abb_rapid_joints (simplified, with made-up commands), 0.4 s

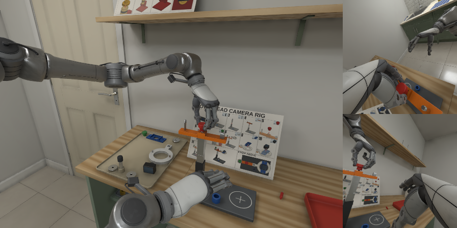R joints 32 17 -49 84 -28 -21 87, 708 78 224, 46 59 -66, 75 14 64, 104, tips 9 -10 133, 25 112 135, 6 113 135, -11 113 131. L joints 50 56 -33 91 82 -71 -17, 720 310 313, 0 1 -100, -63 78 1, 27, tips 15 -28 134, 25 -71 136, 7 -71 135, -11 -45 62. Torso joints 860. Base. Camera 640 -343 624, -5 92 -38, 100 5 -1
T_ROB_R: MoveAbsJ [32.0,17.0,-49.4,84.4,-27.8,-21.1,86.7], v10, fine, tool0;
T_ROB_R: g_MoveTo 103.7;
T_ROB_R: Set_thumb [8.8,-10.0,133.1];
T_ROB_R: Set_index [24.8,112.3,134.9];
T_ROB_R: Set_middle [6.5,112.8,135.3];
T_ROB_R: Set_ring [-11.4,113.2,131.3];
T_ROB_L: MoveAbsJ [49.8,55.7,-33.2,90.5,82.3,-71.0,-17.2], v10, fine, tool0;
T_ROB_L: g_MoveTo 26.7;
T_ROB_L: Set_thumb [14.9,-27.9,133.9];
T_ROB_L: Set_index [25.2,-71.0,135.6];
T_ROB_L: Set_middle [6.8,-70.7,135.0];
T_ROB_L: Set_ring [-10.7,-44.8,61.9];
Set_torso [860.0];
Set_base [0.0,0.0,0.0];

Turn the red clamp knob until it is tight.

T_ROB_R: Set_thumb [8.8,-9.9,133.1];
T_ROB_R: Set_index [24.9,112.2,134.9];
T_ROB_R: Set_middle [6.5,112.7,135.4];
T_ROB_R: Set_ring [-11.4,113.0,131.4];
T_ROB_L: MoveAbsJ [64.6,45.1,-35.4,58.1,101.4,-99.5,-78.6], v400, fine, tool0;
T_ROB_L: g_MoveTo 11.8;
T_ROB_L: Set_thumb [14.7,-36.7,132.0];
T_ROB_L: Set_index [24.4,-66.3,134.4];
T_ROB_L: Set_middle [6.8,-63.7,133.0];
T_ROB_L: Set_ring [-10.7,-46.3,60.3];
Set_base [0.0,0.2,0.0];
